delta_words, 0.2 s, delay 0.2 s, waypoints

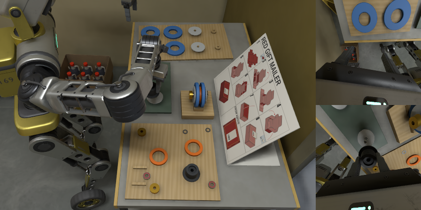R -23 779 662, 0 100 0, 94 0 -35, 43. L -125 768 1124, 0 100 0, -27 0 -96, 83. Base. Camera 909, 0 80 60, 100 0 0

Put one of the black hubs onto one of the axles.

R right 1 away 6 tipaway 0 close 8 L right 0
